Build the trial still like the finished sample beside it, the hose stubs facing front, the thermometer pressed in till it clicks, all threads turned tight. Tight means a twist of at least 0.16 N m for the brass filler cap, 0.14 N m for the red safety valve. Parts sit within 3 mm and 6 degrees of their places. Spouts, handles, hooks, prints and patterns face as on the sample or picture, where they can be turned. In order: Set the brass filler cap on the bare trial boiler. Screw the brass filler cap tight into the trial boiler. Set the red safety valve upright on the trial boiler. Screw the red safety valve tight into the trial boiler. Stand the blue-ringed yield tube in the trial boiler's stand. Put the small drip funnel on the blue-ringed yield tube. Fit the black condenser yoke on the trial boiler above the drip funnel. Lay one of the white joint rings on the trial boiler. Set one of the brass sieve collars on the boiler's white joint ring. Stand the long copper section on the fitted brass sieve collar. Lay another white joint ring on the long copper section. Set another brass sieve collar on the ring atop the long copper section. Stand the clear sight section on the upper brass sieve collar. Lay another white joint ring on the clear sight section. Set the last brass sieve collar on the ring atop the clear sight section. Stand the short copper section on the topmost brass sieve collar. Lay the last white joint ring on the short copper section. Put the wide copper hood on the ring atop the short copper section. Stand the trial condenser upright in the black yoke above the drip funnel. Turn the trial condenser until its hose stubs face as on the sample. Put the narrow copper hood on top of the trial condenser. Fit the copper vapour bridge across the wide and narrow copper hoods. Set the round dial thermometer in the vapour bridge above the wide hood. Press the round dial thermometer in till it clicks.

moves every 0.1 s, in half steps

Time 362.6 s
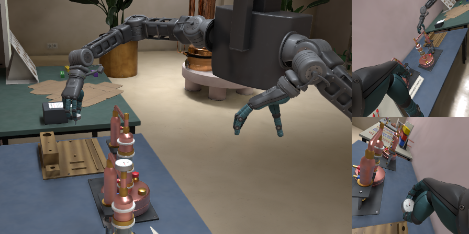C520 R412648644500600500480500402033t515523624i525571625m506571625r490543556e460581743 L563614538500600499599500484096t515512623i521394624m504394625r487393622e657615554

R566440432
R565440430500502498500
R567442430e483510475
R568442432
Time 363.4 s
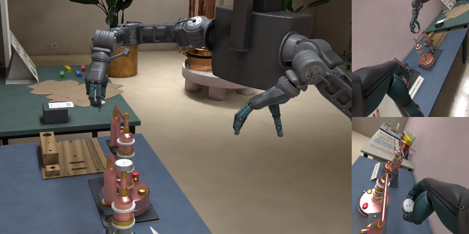C520 R440624616501600500479500402033t515523624i525571625m506571625r490543556e452587729 L563614538500600499599500484096t515512623i521394624m504394625r487393622e657615554

R567446430
R569450429
R569454427e479510409
R568460432e483502413
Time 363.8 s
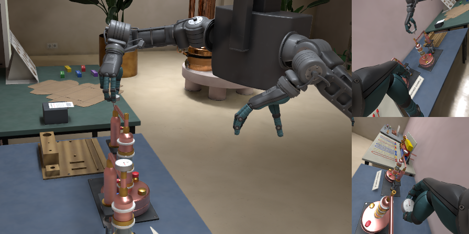C520 R454614601501600499479500402033t515523624i525571625m506571625r490543556e447591712 L563614538500600499599500484096t515512623i521394624m504394625r487393622e657615554

R560468440498502500500
R542480454t506536486i496479494
R527490471
R511496486
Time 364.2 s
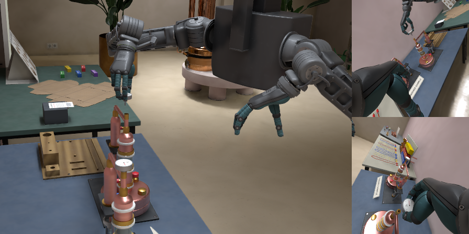C520 R464609591501600499478499402034t517523624i524571625m506571625r490543556e446591699 L563614538500600499599500484096t515512623i521394624m504394625r487393622e657615554

R504498496
hold
Rt502536486m500483494
R500502500500498500500
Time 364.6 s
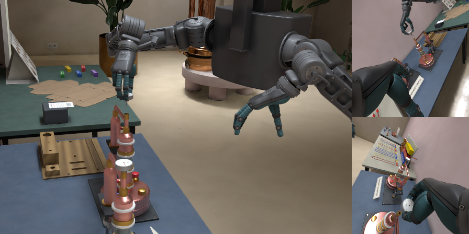C520 R464609591501600499478499402033t518523624i524571625m506570625r490543556e446591698 L563614538500600499599500484096t515512623i521394624m504394625r487393622e657615554

R500510500500494500500
R500518502500492498500
R498526502502488498500
R498528502500488498500t501536486
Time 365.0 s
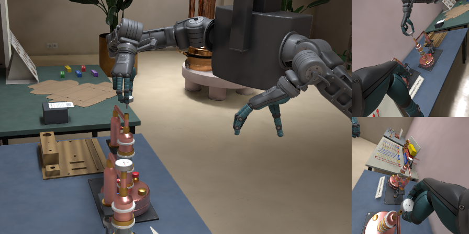C520 R464612591502600499484499401034t518523624i524571625m506571625r490543556e446592699 L563614538500600499599500484096t515512623i521394624m504394625r487393622e657615554

R498526500500492498500
R500520502500496500500
R500516500
R500514502
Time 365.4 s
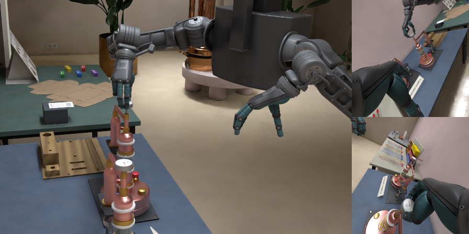C520 R464616591502600499488499401034t517523624i524571625m506571625r490543556e447594700 L563614538500600499599500484096t515512623i521394624m504394625r487393622e657615554

R500514502
R502516502
R502518502
R502518504
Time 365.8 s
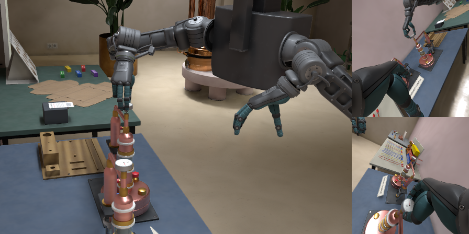C520 R464618591502600499488499401034t517523624i524571625m507571625r490543556e447595701 L563614538500600499599500484096t515512623i521394624m504394625r487393622e657615554

hold
hold
R500506502
R500502500t501536486
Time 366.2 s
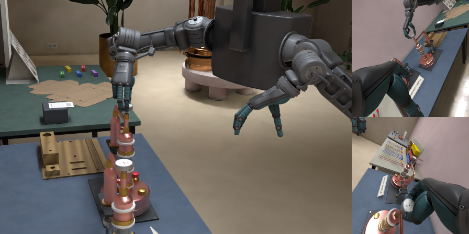C520 R464618591502600499488499401034t516523624i524571625m507571625r490543556e447595701 L563614538500600499599500484096t515512623i521394624m504394625r487393622e657615554

R502500500500506502500
R502500500500510504500
hold
hold
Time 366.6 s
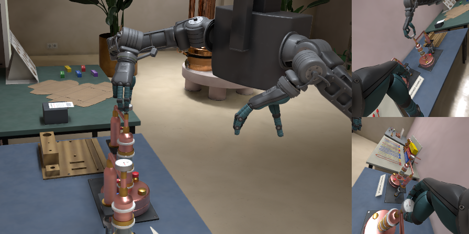C520 R464618591500600499483499401034t514523624i524571625m507571625r490543556e447595701 L563614538500600499599500484096t515512623i521394624m504394625r487393622e657615554

hold
R500500500500504502500
R502500500500506502500
R502500500500508504500
R500500500500508504500
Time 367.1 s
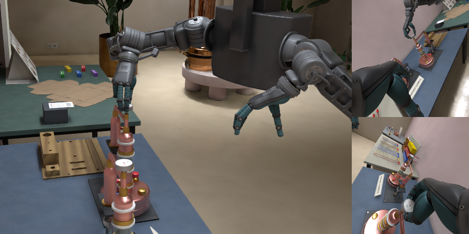C520 R464618591499600499480498402033t514523624i524571625m507571625r490543556e447595700 L563614538500600499599500484096t515512623i521394624m504394625r487393622e657615554

R500500500500506502500t505536487i497480494m499482493
hold
hold
Rt504528491i498485496m500486495
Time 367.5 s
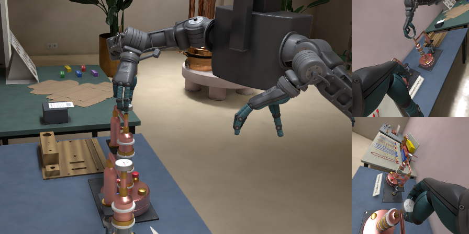C520 R464618591498600499477498403034t514523624i523571625m506571625r490543556e447595700 L563614538500600499599500484096t515512623i521394624m504394625r487393622e657615554

Rt501510498i500495499m500495499
Rt500499500i500501500m500501500
Rt499497500i500503500m500503500
Rt499496500i500505500m500505500
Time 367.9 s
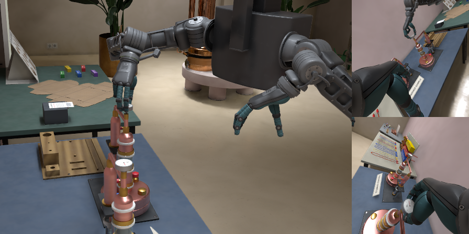C520 R464618591498600499477498403039t514520624i524573626m506574626r490543556e447595700 L563614538500600499599500484096t515512623i521394624m504394625r487393622e657615554

Rt500491500i500509500m500509500r500498504
Rt501493500i500506500m500506500r500499505
Rt501497500i500502500m500502500r500499506
Rr500499506
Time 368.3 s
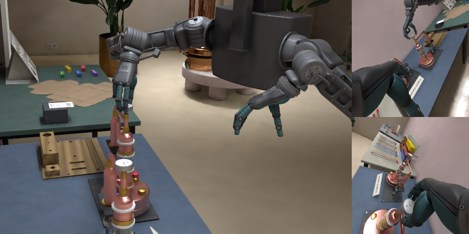C520 R464618591498600499477498403052t514513624i524580626m506580626r490541562e447595700 L563614538500600499599500484096t515512623i521394624m504394625r487393622e657615554

R500494500
R500486500t501501500r500499503
R500476500
R500470500
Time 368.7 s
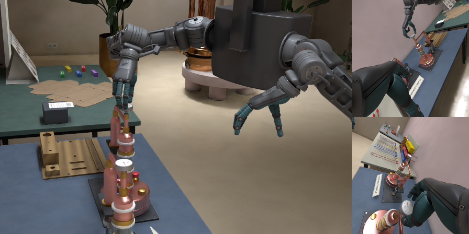C520 R464615591498600499477498403051t515514624i524579626m506580626r490540566e447594699 L563614538500600499599500484096t515512623i521394624m504394625r487393622e657615554

R500472500
R500480500
R500490500
hold
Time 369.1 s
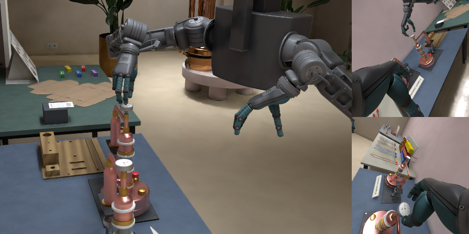C520 R464611591498600499477498403051t515514624i524579626m506580626r490540566e446592698 L563614538500600499599500484096t515512623i521394624m504394625r487393622e657615554

hold
Ri500501500
Rt516509501i500510500m500504501r500500502
Rt541528494i501530495m500518502r500499516
Rt551549478i502546485m499551493r497525547
Rt536564461i502549474m499557484r493576547
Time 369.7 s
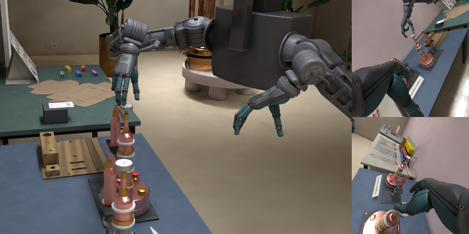C520 R464611591498600499477498403052t556539619i525609621m506603628r490541588e446592698 L563614538500600499599500484096t515512623i521394624m504394625r487393622e657615554

Rt497566455m498544480r493597516
Rt485543469m499521486r496578482
Rt488516489i500504496r500527486
Rt500498502i497491509m500497503r500506495
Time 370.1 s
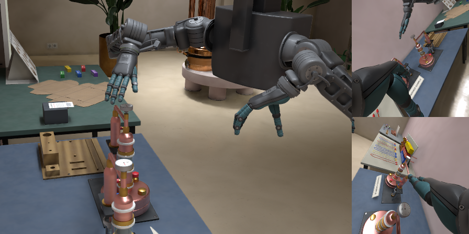C520 R464611591498600499477498403027t559602575i526641599m504648608r483640603e446592698 L563614538500600499599500484096t515512623i521394624m504394625r487393622e657615554

Rt498485510i491461525m499459519r501475515
Rt488472513i491430527m500413504r503432512
Rt476461507i496420513m502409466r506408478
Rt469458496i499447501m502443449r506432452
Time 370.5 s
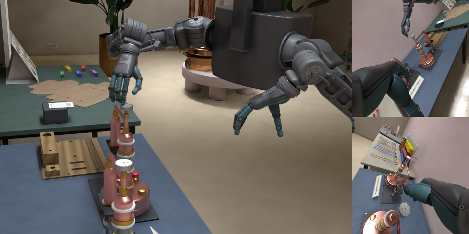C520 R464611591498600499477498403000t546575589i517574629m504561611r487567614e446592698 L563614538500600499599500484096t515512623i521394624m504394625r487393622e657615554

Rt476470493i500477497r503473454
Rt487485495r501496478
Rt493495497i500497499m500500496r500500492
Rt498498498i500498500
